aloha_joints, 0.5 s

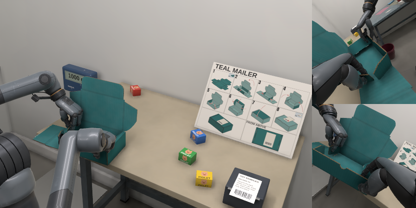R joints -3 16 -21 127 9 -68 25, 514 -122 47, 17 25 -95, 97 13 21, 6, tips 17 30 124, 25 62 125, 6 44 70, -13 39 64. L joints 40 35 -33 91 79 -75 -39, 581 74 38, -4 -6 -100, -17 98 -5, 0, tips 11 -39 122, 24 -48 124, 6 -45 63, -14 -43 56. Torso joints 623. Base. Camera -274 -766 801, 77 42 -48, 49 -87 5
[0.696, 0.614, -0.572, 1.587, 1.383, -1.315, -0.689, 0.00, 0.011, -0.039, 0.122, 0.024, -0.048, 0.124, 0.006, -0.045, 0.063, -0.014, -0.043, 0.056, -0.048, 0.274, -0.372, 2.219, 0.150, -1.189, 0.428, 0.06, 0.017, 0.030, 0.124, 0.025, 0.062, 0.125, 0.006, 0.044, 0.070, -0.013, 0.039, 0.064, 0.623, 0.000, 0.000, 0.000]

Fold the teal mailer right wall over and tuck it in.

[0.705, 0.596, -0.584, 1.545, 1.399, -1.326, -0.702, 0.00, 0.021, -0.074, 0.103, 0.021, -0.014, 0.099, 0.006, -0.045, 0.063, -0.013, -0.043, 0.056, -0.014, 0.284, -0.354, 2.218, 0.198, -1.256, 0.431, 0.12, 0.017, 0.025, 0.124, 0.026, 0.069, 0.125, 0.006, 0.045, 0.083, -0.013, 0.041, 0.072, 0.622, 0.000, 0.000, 0.002]
